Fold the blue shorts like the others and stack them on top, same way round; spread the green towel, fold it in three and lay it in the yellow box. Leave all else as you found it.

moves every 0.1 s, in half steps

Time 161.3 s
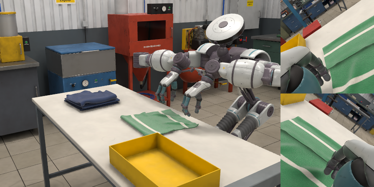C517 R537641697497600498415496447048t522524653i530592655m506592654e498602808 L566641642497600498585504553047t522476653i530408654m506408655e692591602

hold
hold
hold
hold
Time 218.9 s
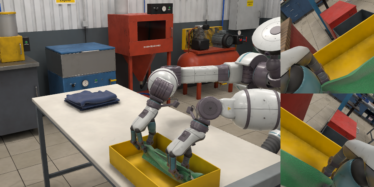C517 R499645547506600504415507447004t523543654i535567655m507566655e539600672 L531645495506600504585493553005t522457653i528431655m506433654e666591503

R484518491 L484518491e483504506
R486516492 L487516491e483498506
R487514493 L488512492e487504505
R493508496 L493508496
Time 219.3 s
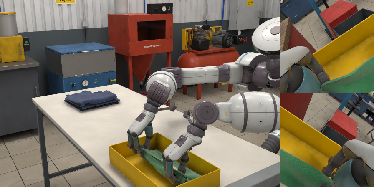C517 R496649545506600504415507447004t523543654i535567655m507566655e539602670 L528648493505600504585493553005t522457653i528431655m506433654e663591504

hold
L500500500
R500498500
hold
hold
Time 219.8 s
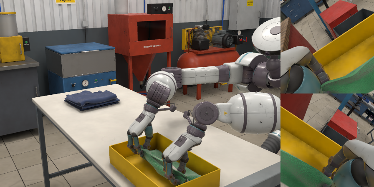C517 R496649545506600504415507447004t523543654i535567655m507566655e539602669 L528649493505600504585494553005t522457653i528431655m506433654e663592505

R494504497 L496504496
R490506493499500501500 L490508493
R487510491497500503500 L486512492499500501500
R484512491497500503500 L484512491497500503500
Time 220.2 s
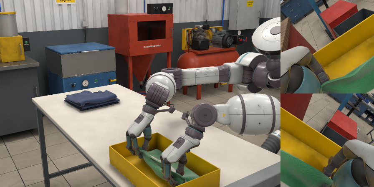C517 R494650544505600503415506447004t523543654i535567655m507566655e540603668 L526650492505600503585494553005t522457653i528431655m506433654e661593505

R484512491497500503500 L485510489497498503500
R488508492 L487508491497498503500
R494506495
R499502499499500501500
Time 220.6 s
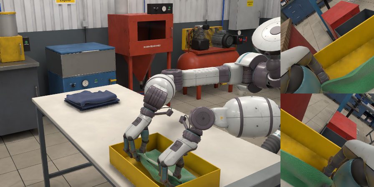C517 R492652542504600502415504447004t523543654i535567655m507566655e540604667 L524652490503600502585496553005t522457653i528431655m506433655e659594506

hold
L500500500
hold
hold
R500500500499500501500 L500500500500500503500t502469488
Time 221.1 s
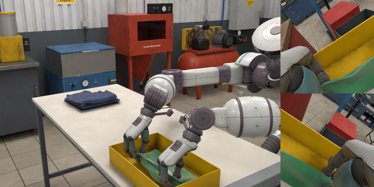C517 R492652542503600502415503447003t523543654i535567655m507566655e540604667 L524652490503600502585496553005t522457653i528431655m506433655e659594506

Rt501523492i495488494m499495496 L500500500499500504500t501478492i501512495m500504497
R499500501499500504500t499504497i496502498m499508498 L501498499497500503500t500497498i501497499m500492499
R500498500499500504500t499490500i497515500m499517500 L500498500497500503500t499509500i501486500m500485500
R500498500497500503500t500487500i498515500m500516500 L500498500499500504500t499512500i501486500m500484500
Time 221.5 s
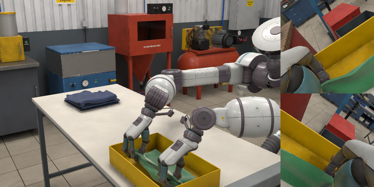C517 R491652542501600501415501447013t522541653i531574654m506575654e540604668 L523652490501600500585499553013t522459652i529425654m506425654e661595505

R500496500496500504500t500487501i498514500m500513500 L500498500499500504500t499513501i501487500m500488500
Rt500495500i499505500m500504500 L501496499496500504500t499506500i500495500m500496500
R500496500499500504500m501500500 L500494500496500504500t500501500i499500500
R499496499499500504500t500501500i500498500m500498500 L499494499499500504500i500502500
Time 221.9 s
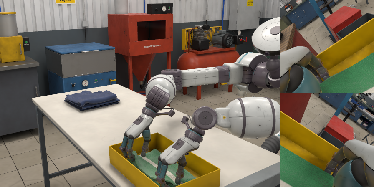C517 R491651542498600499415498447035t522530653i529586655m506586655e539604669 L523651490498600498585503553035t521470653i530414654m506415654e662595504

R499494499496500504500 L499494499499500504500m500501500
R499492499497500503500e499492507 L499494499497500503500t500499500
R497490500497500503500 L497490500497500503500
R497484497 L496484499e501488501
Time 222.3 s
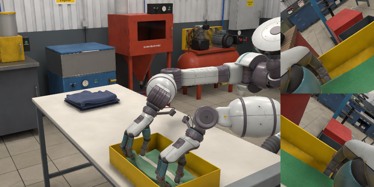C517 R491649541495600497415494447033t522531653i529584655m506585655e539603670 L523649490495600497585506553033t521469653i530415654m506415654e663594504

R496480499497500503500 L497480497497500503500e503488500
R496472496 L496474499e501486501
R496472499500500503500 L496472499500500503500e501486501
R499468499 L497468497e501486501
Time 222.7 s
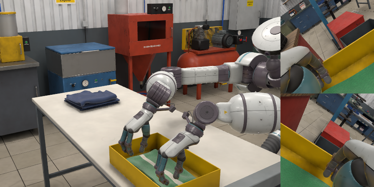C517 R490644541493600496415492447033t522531653i529584655m506585655e539601670 L522644489493600496585508553033t521468653i530415654m506415654e663591504

R500468500 L500466500
R503460500 L503460503
R506456503 L504454504
R507452504 L506452503500500497500
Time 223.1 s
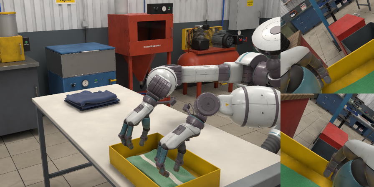C517 R490636541493600496415492447033t522531653i529584655m506585655e539597670 L522636489493600496584508553033t521468653i530415654m506415654e664588504

R506452505501500499500 L507454504
R507456507501500496500e501472501 L510456507501500499500e503472500
R514458508501500496500 L514458508503500497500
R519458512503500497500 L519458512
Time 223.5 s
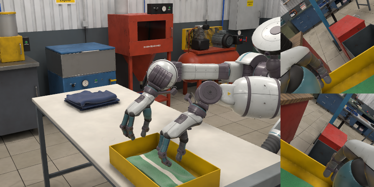C517 R492627542495600496415494447033t522531653i529584655m506585655e539592671 L525627491495600497585506553033t521468653i530415654m506415654e665583505

R522460515 L522458515503500497500
R525460517503500497500 L527462515501500496500
R526464516 L526466516
R519478509 L517478511
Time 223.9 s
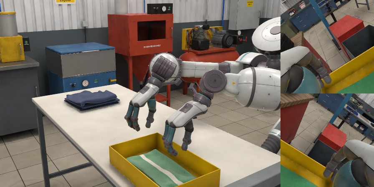C517 R497618546496600498415496447033t522531653i529584655m506585655e539589673 L530619494496600497585504553033t521468653i530415654m506415654e669580504

L506492505
L499502499501500499500
hold
R499500501t500498500i500502500m500502500 L500500500501502499500t500503500i500498500m500498500
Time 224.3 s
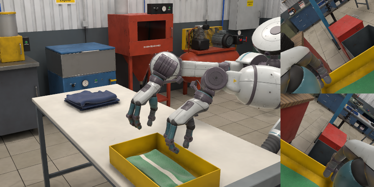C517 R498618546497600498415496447033t522531653i529584655m506585655e539588673 L531618494497600498585504553033t521468653i530415654m506415654e669579504

R505496507t500495500i500505500m500505500 L502498504500510500500t500506500i500494500m500494500
R508492512500498500500t500492500i500509500m500508500 L502498504500518500500t500509500i500491500m500491500
R509492517t500490500i500510500m500510500 L502502507500524500500t500510500i500489500m500489500e510504495
R509492519t500489500i500511500m500511500 L502502507500528500500t500511500i500489500m500489500
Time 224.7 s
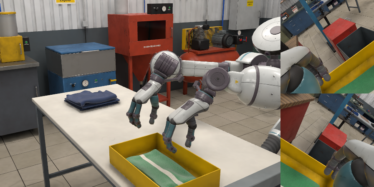C517 R500617548497600498416496446049t521523653i530593655m505593655e539588676 L531618496497600498590503543050t521477653i530406655m506406654e670580503

R509492522501498499500t500489500i500511500m500511500e497492524 L502502507500530500500t500512500i500489500m500489500
R511490526t500489500i500511500m500511500e497488530 L503502508501532499500t500510500i500491500m500491500
R511490532500498500500t500489500i500511500m500511500 L502504510503534500500
R514492535500498500500t500488500i500511500m500511500 L502504510501534501500t500503500
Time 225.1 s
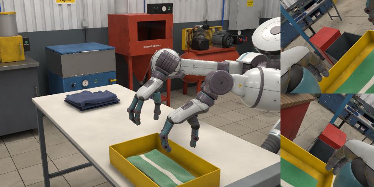C517 R502614554496600498416496445077t521510653i530607655m505607655e538586682 L531618497497600499598503521075t521489653i530394655m506394654e671583502

R514494538t500488500i500511500m500511500 L502508510500534500500
R514494541501498499500t500489500i500510500m500511500 L502506510500536500500
R514494546t500489500i500510500m500511500 L502508510501536499500
R516494548500496497500t500490499m500511500 L502508510501538499500e485514505
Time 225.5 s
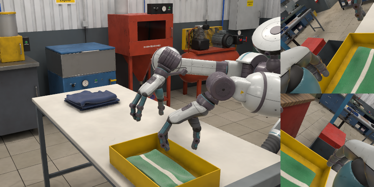C517 R505613562496600498417496444107t521494654i530622655m505622655e537587691 L532620499497600499600503495076t521491653i530394655m506394654e670588502

R517496549t500492498i500507499m500509499 L502508510501538499500
R518498552i500505499 L502508510501538499500
R518500555501498499500 L502512510501536499500
R516500556 L500514508501536499500
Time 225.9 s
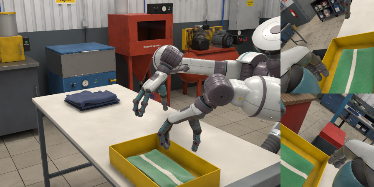C517 R509613573497600498418496443119t521487652i530629654m505630654e536588702 L532621502498600500595502468076t521491653i530394655m506394654e665591503

R516500559503498497500e502500557 L502516510500536500500
R518498563503498497500e504498558 L500518511500536500500
R518498566e507498563 L500520511500534497500e469508515
R519500567503498497500 L500520508500532497500
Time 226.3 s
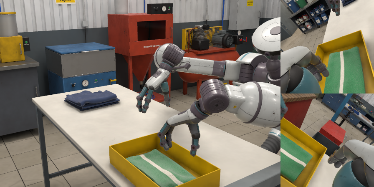C517 R513613586498600499419497442119t521487652i530629654m505630654e537588715 L532625504499600500583501444076t521491653i530394655m506394654e660595506

R518498569 L500520508499532499500
R518500569501498496500 L502526510500532500500
R515500566 L502526507500528497500
R514500565501498499500 L502524507500526497500
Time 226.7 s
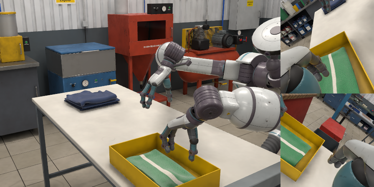C517 R517613601499600499420499441119t521487652i530629654m505630654e539590728 L533630506499600500568501427076t521491653i530394655m506394654e654598509

R514500562501498499500e516502559 L500520508499526499500
R513500556503498497500e516498553 L500518508499522499500
R510500534 L500512503500512500500
R503500511 L500506500501504499500
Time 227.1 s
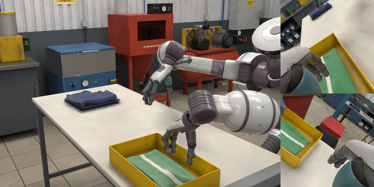C517 R520613612500600500420500440119t521487652i530629654m505630654e542590739 L533634507499600500556500417076t521491653i530394655m506394654e649599512

hold
hold
hold
hold
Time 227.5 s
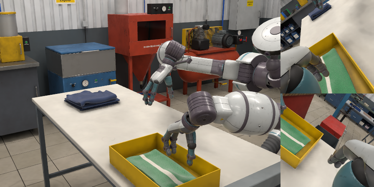C517 R519613612500600500420500440119t521487652i530629654m505630654e542590739 L533634507500600500556500417076t521491653i530394655m506394654e648599512

hold
hold
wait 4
L500504500
L500508500
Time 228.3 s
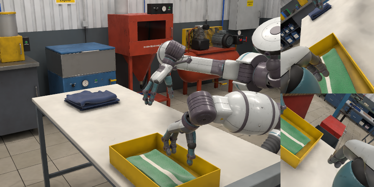C517 R519612612500600500420500440119t521487652i530629654m505630654e542590739 L533634507500600500556500417076t521491653i530394655m506394654e648599512

L500514500
L500520500
L501526501e506510497
L501530501e507508495
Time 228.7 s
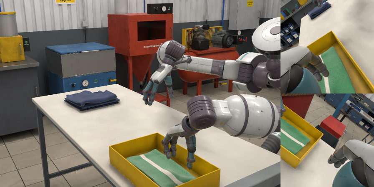C517 R519612612500600500420500440119t521487652i530629654m505630654e542590739 L533638507500600500556500417076t521491653i530394655m506394654e649601512

L501532501
L500536503
L499536501
L500536503
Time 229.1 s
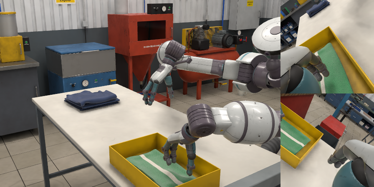C517 R519612612500600500420500440119t521487652i530629654m505630654e542590739 L533645507500600500556500417076t521491653i530394655m506394654e650605511

L501534501
L501532501
L501528501
L500522500
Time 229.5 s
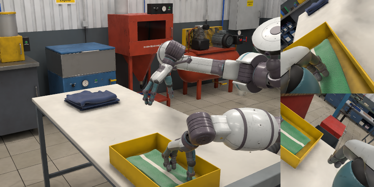C517 R519612612500600500420500440119t521487652i530629654m505630654e542590739 L533652508500600500556500417076t521491653i530394655m506394654e651609511

L500518500
L500512500
L500508500
Lm500499500
Lt501501500
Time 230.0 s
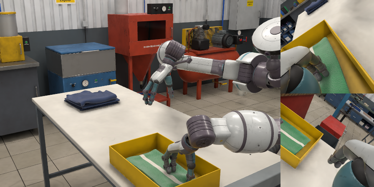C517 R520612612500600500420500440119t521487652i530629654m505630654e542590739 L533654508500600500556500417076t521490653i530394655m506394654e651610511

hold
Li499499500
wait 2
Li500499500
hold
L500500500
L500492500t501501501
L500482500e501484499
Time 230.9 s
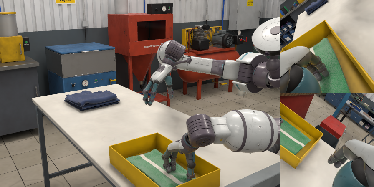C517 R519612612500600500420500440119t521487652i530629654m505630654e542590739 L533653508500600500556500417077t522491653i529393655m506393654e651609511

L500470500
L501458499t500502500
L500450500t500495500i500504500m500502500
L500450500t499502499i500501500m500501500
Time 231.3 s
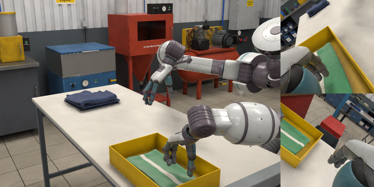C517 R520612612500600500420500440119t521487652i530629654m505630654e542590739 L533644508500600500556500417075t522490654i529395655m506394654e650605511

L500448500t500501499i500501500
L500450500t500501499i500498500m500499500
L499454501t500499500e496472504
L499462501e496472504
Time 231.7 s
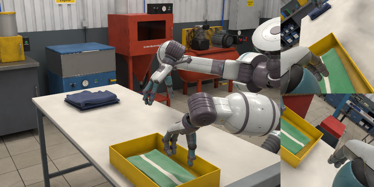C517 R519612612500600500420500440119t521487652i530629654m505630654e542590739 L533634508500600500556500417077t522491653i529393655m506393654e650600512

L500466500
L500478500
hold
hold
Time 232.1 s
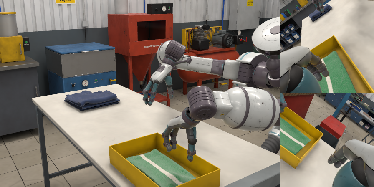C517 R519613612500600500420500440119t521487652i530629654m505630654e542590739 L533630508500600500556500417077t522491653i529393655m506393654e649597512

hold
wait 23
L507486504500494500500t500502500i500499500m500498500
L516470509500484500500t500505500i500495500m500495500
L523458513499478501500t500508500i500492500m500492500
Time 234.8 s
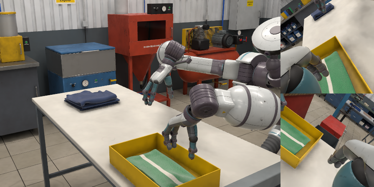C517 R519613612500600500420500440119t521487652i530629654m505630654e542590739 L535628509500600500561500420081t522493653i529392655m506391654e652596510

L526456516500476500500t500510500i500490500m500490500
L529460519500472500500t500511500i500489500m500489500
L529464522500470500500t500511500i500490500m500489500e565480471
L535472524500468500500t500510499i500493500m500489500e568480471
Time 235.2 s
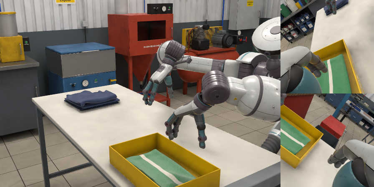C517 R519613612500600500420500440119t521487652i530629654m505630654e542590739 L540619513500600499575499434109t521506653i530377655m506378655e664593504

L538478527503466500500t500507498i500494499m500492500e568482473
L541486530503464500500t500504499i500496499
L541484532501464501500i500497499
R500502500 L542490534501464501500
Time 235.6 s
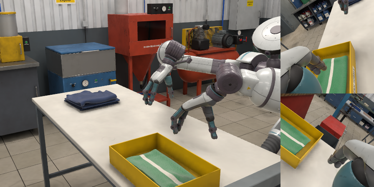C517 R520612612500600500420500440119t521487652i530629654m505630654e543590739 L549615519500600500590499456119t521514652i530371654m506370655e679589499

L544490535501464501500
L542490537500464500500
Re500498500 L542492537500464500500e548476493
L541492535500466500500e544476494
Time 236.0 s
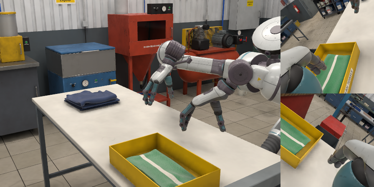C517 R520613612500600500420500440119t521487652i530629654m505630654e543590739 L558614526500600499598500481119t521514652i530370653m506370655e690585496

L541494535501470499500e537478496
L537496534501472499500
L534498531501474499500
L529498527500476500500
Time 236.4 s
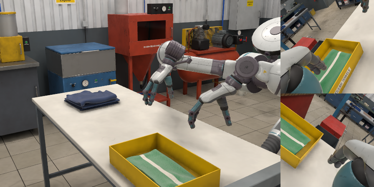C517 R519613612500600500420500440119t521487652i530629654m505630654e542590739 L566613533500600500600500503119t521514652i530370653m506370655e697582495

L525500523500480500500
L515500514
hold
hold
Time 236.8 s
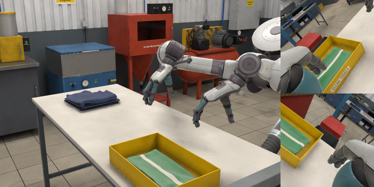C517 R520612612500600500420500440119t521487652i530629654m505630654e542590739 L569613537499600500599501512119t521514652i530370653m506370655e699581495

L500500500
hold
hold
hold
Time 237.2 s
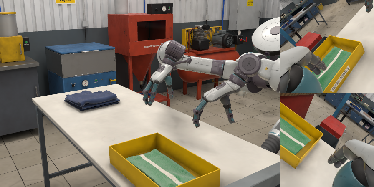C517 R520613612500600500420500440119t521487652i530629654m505630654e542590739 L569612537500600500599500512119t521514652i530370653m506370655e699581495

L501500501
hold
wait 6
E492499
E469496
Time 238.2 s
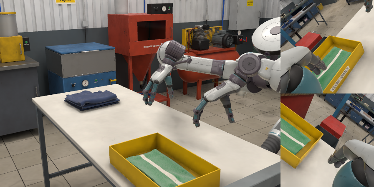C517 R519613612500600500420500440119t521487652i530629654m505630654e542590739 L569612537500600500599500512119t521514652i530370653m506370655e699581495

E435492
E402488
E381485
E377484
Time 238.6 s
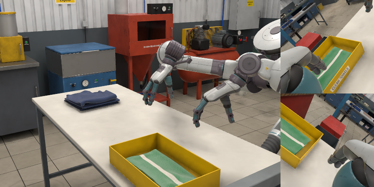C517 R519613612500600500420500440119t521487652i530629654m505630654e542590739 L569612537500600500599500512119t521514652i530370653m506370655e699581495

E391485
E422489
hold
hold
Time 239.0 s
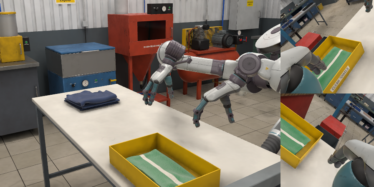C517 R519613612500600500420500440119t521487652i530629654m505630654e542590739 L569612537500600500599500512119t521514652i530370653m506370655e699581495

hold
hold
hold
hold
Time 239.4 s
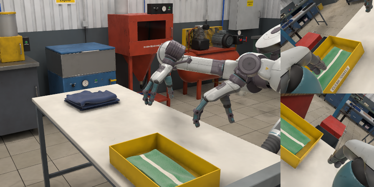C517 R519613612500600500420500440119t521487652i530629654m505630654e542590739 L569612537500600500599500512119t521514652i530370653m506370655e699581495

hold
hold
hold
hold
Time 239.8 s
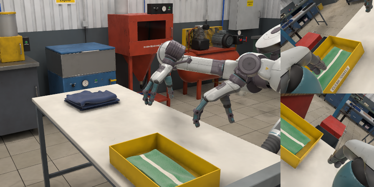C517 R519613612500600500420500440119t521487652i530629654m505630654e542590739 L569612537500600500599500512119t521514652i530370653m506370655e699581495

hold
hold
hold
hold
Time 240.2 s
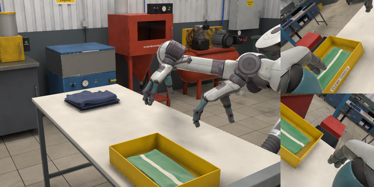C517 R519613612500600500420500440119t521487652i530629654m505630654e542590739 L569612537500600500599500512119t521514652i530370653m506370655e699581495

done
